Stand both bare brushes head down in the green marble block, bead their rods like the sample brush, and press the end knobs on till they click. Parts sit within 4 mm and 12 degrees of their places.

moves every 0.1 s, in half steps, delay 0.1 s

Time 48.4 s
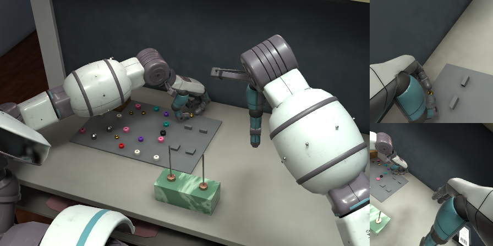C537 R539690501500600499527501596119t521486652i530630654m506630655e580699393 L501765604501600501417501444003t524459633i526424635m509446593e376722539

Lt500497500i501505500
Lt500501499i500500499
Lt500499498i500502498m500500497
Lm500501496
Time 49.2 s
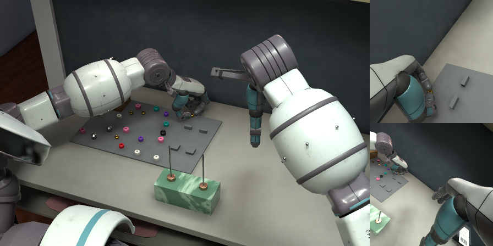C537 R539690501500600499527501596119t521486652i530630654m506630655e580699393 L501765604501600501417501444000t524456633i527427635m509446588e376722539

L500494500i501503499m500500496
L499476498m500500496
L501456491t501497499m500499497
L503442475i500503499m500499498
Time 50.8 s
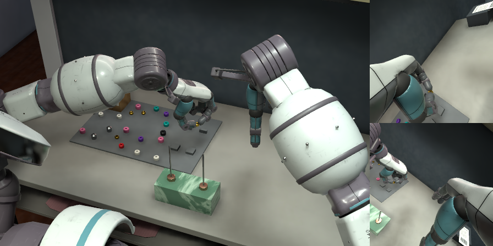C537 R539691501500600499527501596119t521486652i530630654m506630655e580699393 L504733550501600502417502444000t524456633i527428635m509445581e371712542

L509456397e530476500
L511458396e537476500
L510456399e540474498
L509460401e542474496
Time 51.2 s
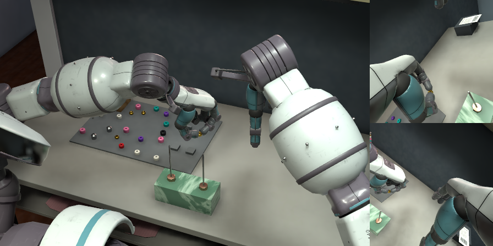C537 R539690501500600499527501596119t521486652i530630654m506630655e580699393 L505724528501600501417502444000t524456633i527428635m509445581e378707542

L507468413e539478495
L506486437e529490497
L503504464e516500498
L502508488
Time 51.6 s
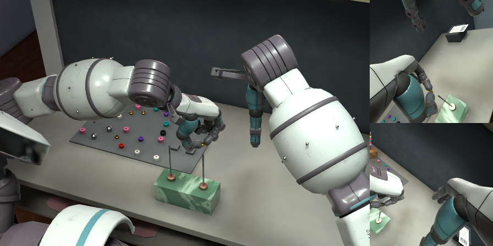C537 R539690501500600499527501596119t521486652i530630654m506630655e580699393 L506719512501600501417502444000t524456633i527428635m509445581e384704541

L501502497
hold
hold
L502510499
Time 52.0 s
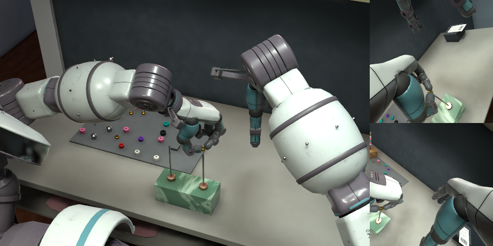C537 R539690501500600499527501596119t521486652i530630654m506630655e580699393 L506720511501600501417501444000t524456633i527428635m509445581e384704541

L502518499
L502520499
L500516500
L499520498
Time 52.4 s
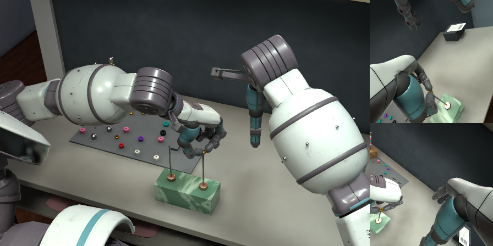C537 R539691501500600499527501596119t521486652i530630654m506630655e580699393 L507723511501600501417501444000t524456633i527428635m509445581e384707541

L499528498
L500538500
L501546502
L500550500
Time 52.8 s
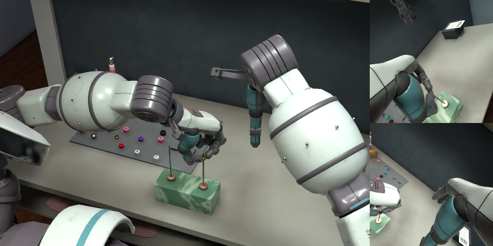C537 R539690501500600499527501596119t521486652i530630654m506630655e580699393 L507729511501600501417501444000t524456633i527428635m509445581e383712540

L500548500t500498500e488524498
L500538500t500499500i500501500
L500526500t500501500i500499500
L500516500
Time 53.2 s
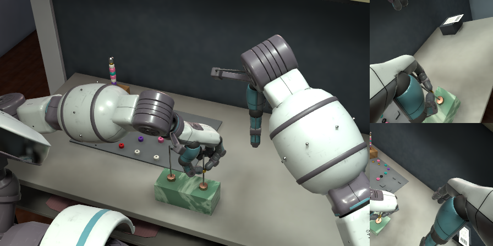C537 R539690501500600499527501596119t521486652i530630654m506630655e580699393 L507738511501600501417501444000t524456633i527428635m509445581e381716540

Lt500502500i500498500m500500501
Lt500505500i499495500m500501506
Lt500505500i499495500m500500507
Lm500500508
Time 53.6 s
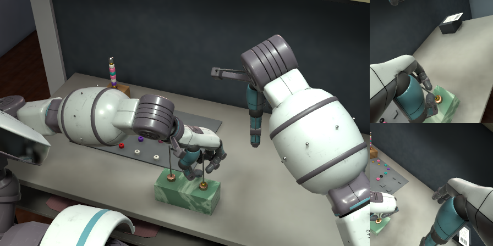C537 R539690501500600499527501596119t521486652i530630654m506630655e580699393 L507740511501600501417501444004t524459633i526424635m509446585e381716540

L500496500m500500506
L500476500
L499452503m500500502
L495426513e501454508
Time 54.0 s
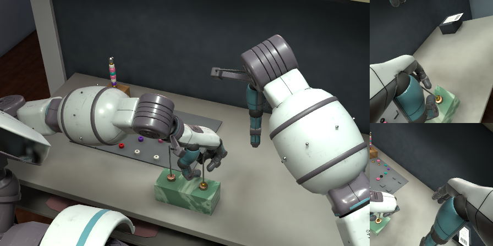C537 R539691501500600499527501596119t521486652i530630654m506630655e580699393 L507736511501600501417501444007t524462633i526422635m509446592e382714540

L491414530e494444511
L483430559
L474462584
L468492602
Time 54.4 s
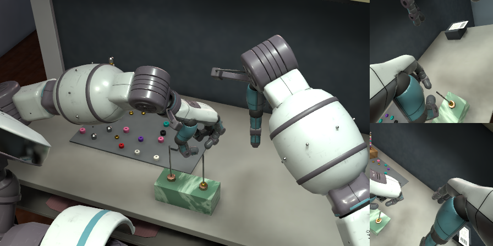C537 R539690501500600499527501596119t521486652i530630654m506630655e580699393 L504722519501600501417501444008t524462633i526422635m509446592e378706542

L468510606
L470522605e445514503
L470524605e449512502
L467526604e452514500
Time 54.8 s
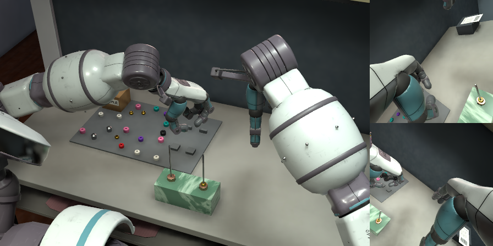C537 R539690501500600499527501596119t521486652i530630654m506630655e580699393 L498724541500600500417501444008t524462633i526422635m509446592e367708543

L468528602e456518499
L469532604e462516498
L469534604e469516498
L470538601e472516496
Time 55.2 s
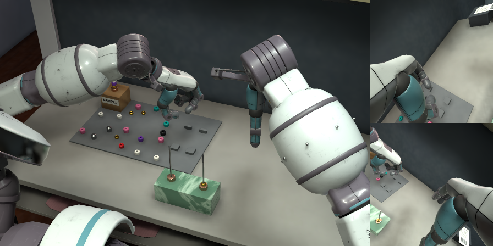C537 R539690501500600499527501596119t521486652i530630654m506630655e580699393 L492730563500600500417501444008t524462633i526422635m509446592e359711543

L469538599e477516497
L469540599e481516497
L471544598e488516496
L472548596e494516496
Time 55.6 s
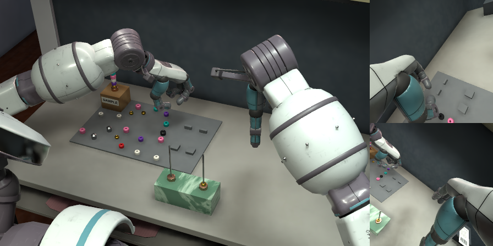C537 R539690501500600499527501596119t521486652i530630654m506630655e580699393 L486738584501600500417501444008t524462633i526422635m509446592e356714542

L473554593e498516496
L475562586
L477568575
L485564547
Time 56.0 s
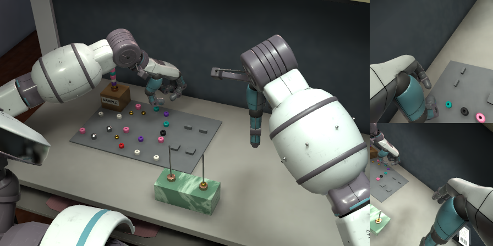C537 R539690501500600499527501596119t521486652i530630654m506630655e580699393 L481750603501600500417500444008t524462633i526422635m509446592e357718541

L494550522
L500526504
L500510500
hold
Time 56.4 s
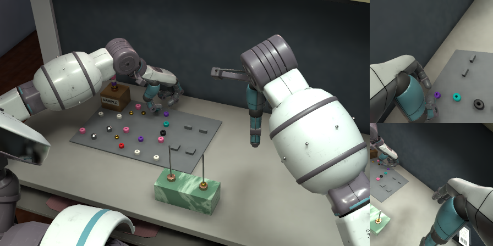C537 R539690501500600499527501596119t521486652i530630654m506630655e580699393 L479759608501600500417501444008t524462633i526422635m509446592e357722540

hold
L503508497
L506516493
L508524492
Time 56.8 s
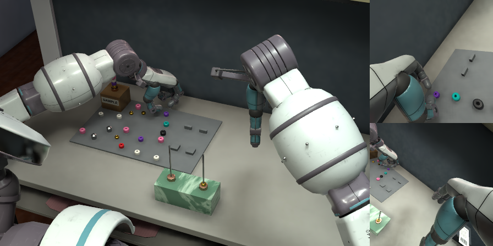C537 R539690501500600499527501596119t521486652i530630654m506630655e580699393 L480760607501600501417501444008t524462633i526422635m509446592e357723540

L505526496
L501524497
L500518500
hold
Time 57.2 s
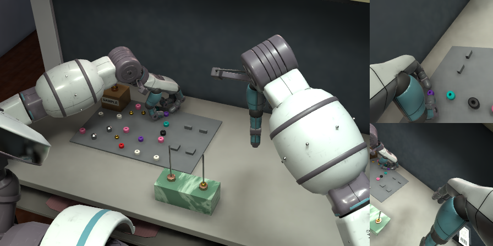C537 R539690501500600499527501596119t521486652i530630654m506630655e580699393 L480765607501600501417501444007t524462633i526422635m509446592e358725540

hold
Lt500498500i500501500
Lt500495500i501505500
L500502500
Li501504500
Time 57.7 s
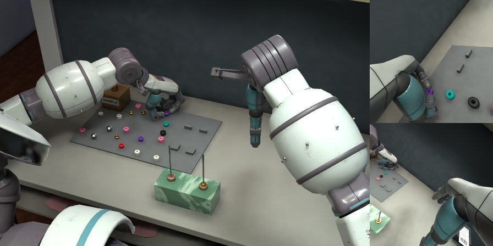C537 R539690501500600499527501596119t521486652i530630654m506630655e580699393 L481765607501600501417501444002t524458633i527425635m509446592e358725540

Lt500501500i499500500
Lt500499499i500502499m500500498
Lm500501496
L498502501t501497499i501503499
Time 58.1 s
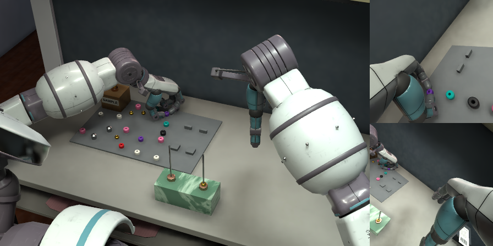C537 R539690501500600499527501596119t521486652i530630654m506630655e580699393 L481765607501600501417501444002t524458633i527426635m509446590e358726539

Lm500500496
Lm500500496
Lt500497499m500500496
Lm500500496
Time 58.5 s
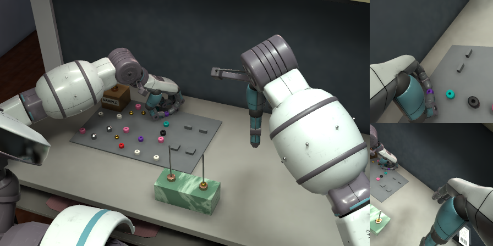C537 R539690501500600499527501596119t521486652i530630654m506630655e580699393 L480765607501600501417501444001t524458633i527427635m509446585e357726539

L500498500m500500497
L501480497e497484503
L502458495m500499498e496476506
L507442480e494474507
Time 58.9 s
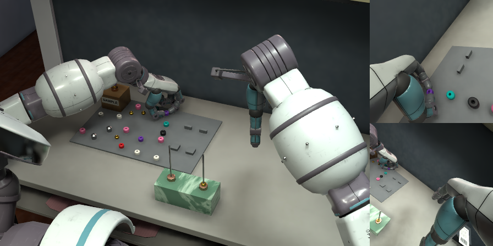C537 R539690501500600499527501596119t521486652i530630654m506630655e580699393 L480761606501600501417501444001t524458633i527426635m509446582e357723540

L512442461e496478506
L520444433e493482503
L526450411e493486503
L531456401e499490503
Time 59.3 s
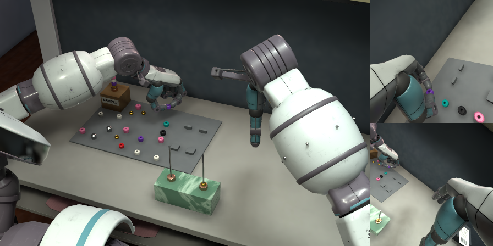C537 R539690501500600499527501596119t521486652i530630654m506630655e580699393 L484750594501600501417502444001t524458633i527426635m509445581e355719541

L531456401e503488503
L531456401e508486503
L530456399e514486503
L530458399e519486503
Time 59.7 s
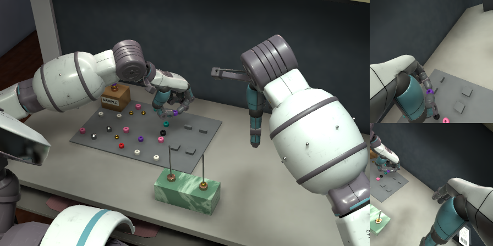C537 R539690501500600499527501596119t521486652i530630654m506630655e580699393 L490741573501600501417502444001t524458633i527426635m509445581e357717542

L530456399e526482505
L530458399e530480505
L531456401e536478503
L530458399e542478502
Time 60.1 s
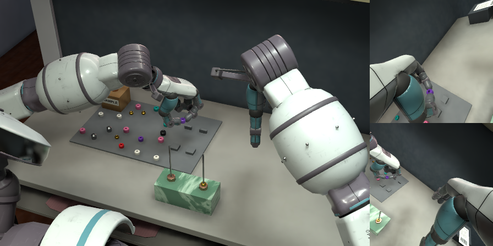C537 R539690501500600499527501596119t521486652i530630654m506630655e580699393 L495732552501600501417502444001t524458633i527426635m509445581e363713542

L530458399e544480501
L530460399500500500500e550476501
L531458401e554472499
L531460401e559472497
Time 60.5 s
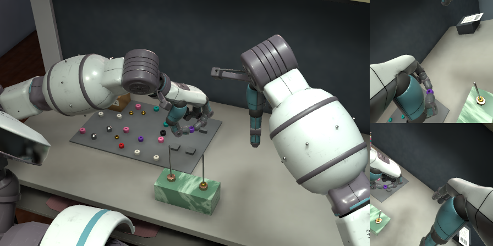C537 R539691501500600499527501596119t521486652i530630654m506630655e580699393 L501723531501600502418502443001t524458633i527426635m509445581e373708542

L530462405e560472495
L524474421
L517488441
L509510464
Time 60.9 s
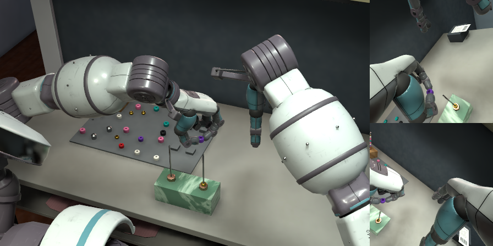C537 R539690501500600499527501596119t521486652i530630654m506630655e580699393 L506717514501600502418502444001t524458633i527426635m509445581e383704541

L506522482
L501520493
L501508497
hold
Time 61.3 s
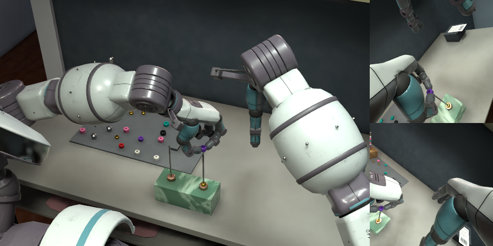C537 R539691501500600499527501596119t521486652i530630654m506630655e580699393 L507721511501600501418502443001t524458633i527426635m509445581e384706541

Lt502497499i500503499
L500500500
L500508500
L500514500
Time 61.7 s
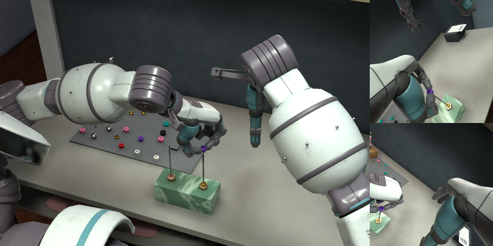C537 R539690501500600499527501596119t521486652i530630654m506630655e580699393 L507721511501600501417502444001t525458633i527427635m509445581e384706541

L500516500
L500514500
L500520500
L500528500
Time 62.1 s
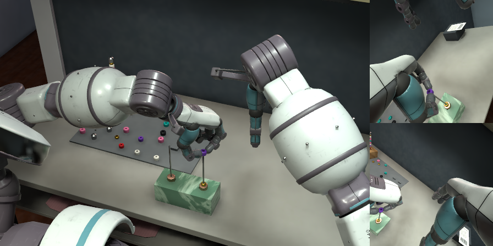C537 R539690501500600499527501596119t521486652i530630654m506630655e580699393 L507724511501600501417502444001t525458633i527427635m509445581e384709540

L499538498e493518499
L500546500e491518499
L500550500
L500548500t500498499i500502499
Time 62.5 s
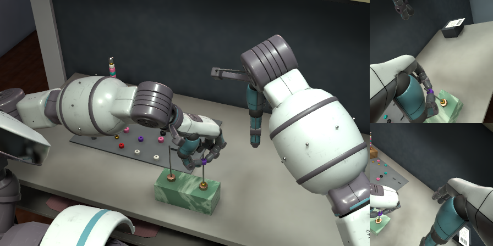C537 R539690501500600499527501596119t521486652i530630654m506630655e580699393 L507733511501600501417502444001t525458633i527427635m509445581e382713540

L500538500t500499500i500501500
L500526500t500501500i500499500
L500514500
L500506500t500501500i500499500
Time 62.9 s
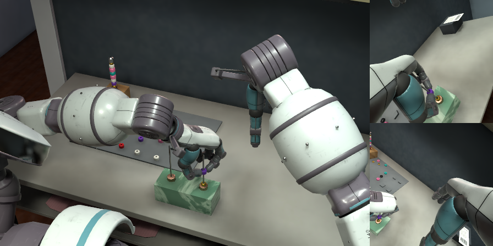C537 R539690501500600499527501596119t521486652i530630654m506630655e580699393 L507739511501600501417502444003t525459633i527425635m509445581e381717540

Lt500501500i500499500
Lt500503500i499497500
Lt500504500
Lt500502500i500497500m500500503
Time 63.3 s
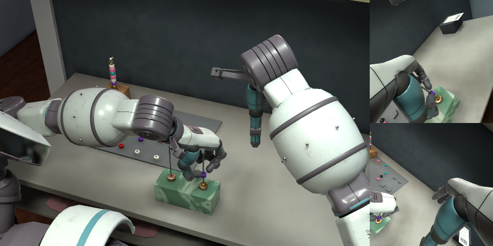C537 R539690501500600499527501596119t521486652i530630654m506630655e580699393 L507740511501600501417502444007t525462633i526423635m509445581e381717540

Lt500499500i500499500m500500507
L500484500t500499500m500500508
L500460500m500500507
L499430507t499500500m500500505
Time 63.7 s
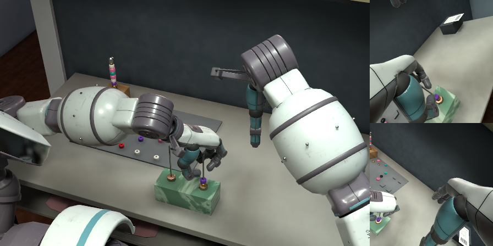C537 R539691501500600499527501596119t521486652i530630654m506630655e580699393 L507736511501600501417502444007t525461633i526422635m509446590e382715540

L496408517e506442508
L491410536e493442509
L485432558e478458509
L470470579
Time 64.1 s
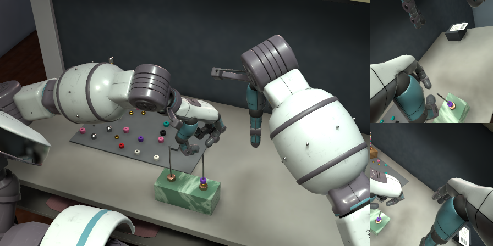C537 R539690501500600499527501596119t521486652i530630654m506630655e580699393 L505719518501600502417502444007t524461633i526422635m509446592e380705542

L452502589
L438530586
L428544577
L424552568e406534498
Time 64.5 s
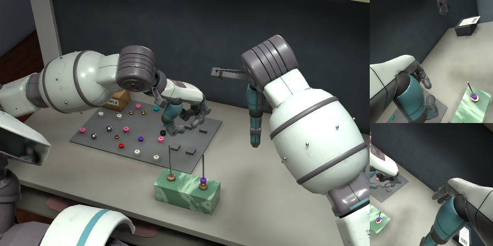C537 R539691501500600499527501596119t521486652i530630654m506630655e580699393 L494723536501600501417502444007t524461633i526422635m509446592e365710543

L423556564e406532493
L423560560e407536489
L421562556e409538483
L421564554e412536480
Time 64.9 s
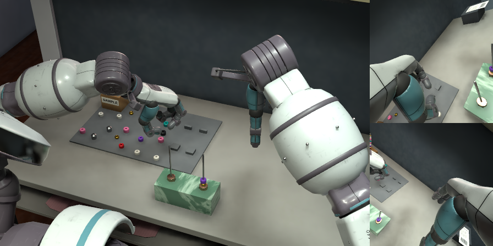C537 R539691501500600499527501596119t521486652i530630654m506630655e580699393 L478735549501600501417502444007t524461633i526422635m509446592e345717541

L423566554e415534477
L430572550e422534474
L437578546e430534472
L453574532
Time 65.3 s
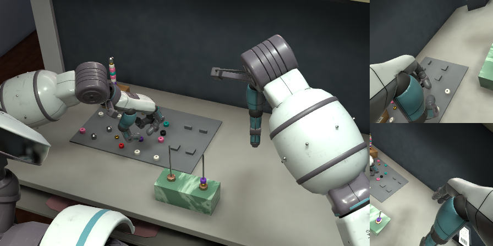C537 R539690501500600499527501596119t521486652i530630654m506630655e580699393 L463750559501600501417502444007t524461633i526422635m509446592e328724536

L473562520
L490538508
hold
hold
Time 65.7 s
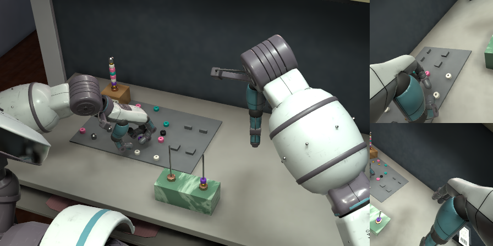C537 R539691501500600499527501596119t521486652i530630654m506630655e580699393 L459759562501600501417502444007t524461633i526422635m509446592e324729533

hold
L500502500
L502508499
L505516496
